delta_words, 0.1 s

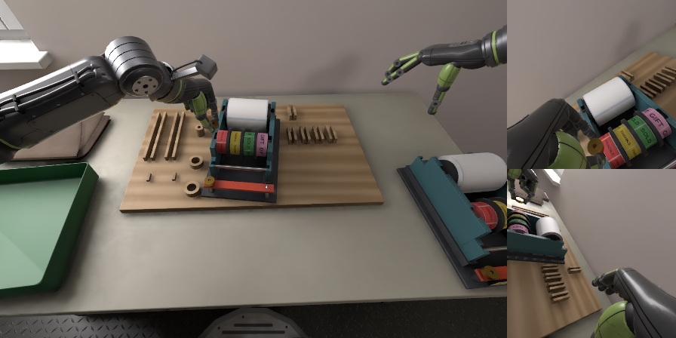R 352 324 471, -19 98 6, -68 -18 71, 96, tips 15 -12 123, 21 106 124, 4 107 126, -12 107 121, -28 104 102. L -94 373 434, 25 97 -4, -17 1 -99, 11, tips 15 -28 125, 15 -62 125, 7 -45 63, -10 -43 56, -22 -41 51. Base. Head 0 52. Camera 544, 0 78 62, 100 0 0

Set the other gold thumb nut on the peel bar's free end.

R right 0t500500500i500500500m500500500r500499500l500501499 L right 35 down 8 near 38 tipnear 1 cw 9 close 11t501487497i502513496m500500500r500500500l500499500 B500500500
